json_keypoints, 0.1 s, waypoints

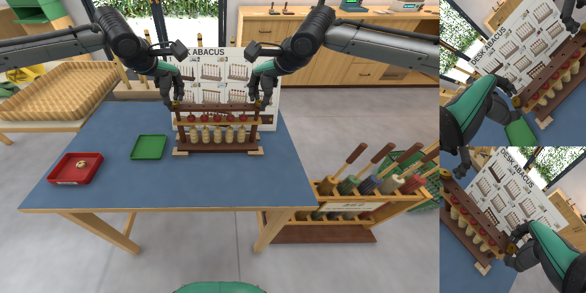R 597 -113 193, -1 0 -100, 95 30 -1, 35, tips 15 22 124, 23 71 125, 6 72 125, -10 40 64, -22 40 58. L 597 136 193, -1 0 -100, -97 24 1, 35, tips 15 -22 124, 24 -72 125, 7 -72 125, -10 -40 66, -22 -39 59. Base. Camera 159 0 474, 68 0 -74, 0 -100 0
{"right": {"points": [597.3, -112.6, 313.4, 570.5, -121.4, 193.6, 622.8, -104.9, 193.2], "thumb": [15.3, 21.9, 124.0], "index": [23.4, 71.5, 125.2], "middle": [6.5, 72.1, 125.5], "ring": [-9.7, 40.4, 64.3], "little": [-21.8, 39.6, 58.2]}, "left": {"points": [597.6, 136.4, 313.1, 570.0, 142.4, 193.2, 623.6, 129.2, 192.9], "thumb": [14.7, -21.6, 124.1], "index": [23.7, -71.6, 125.1], "middle": [6.7, -72.0, 125.1], "ring": [-9.6, -40.4, 66.1], "little": [-21.5, -39.4, 59.0]}, "base": [0.0, 0.0, 0.000]}

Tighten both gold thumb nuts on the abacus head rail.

{"right": {"points": [597.5, -115.7, 313.1, 585.6, -140.0, 193.1, 609.4, -90.6, 193.2], "thumb": [14.7, 23.4, 123.9], "middle": [6.5, 72.0, 125.5], "ring": [-9.7, 40.4, 66.3], "little": [-21.7, 39.6, 58.7]}, "left": {"points": [598.5, 135.4, 314.1, 574.8, 121.1, 194.2, 621.1, 150.5, 194.0], "thumb": [13.9, -21.2, 124.1], "index": [24.7, -71.9, 125.1], "middle": [6.6, -71.1, 125.0], "ring": [-9.6, -39.9, 66.0], "little": [-21.3, -39.4, 59.1]}, "base": [0.0, 0.1, 0.000]}
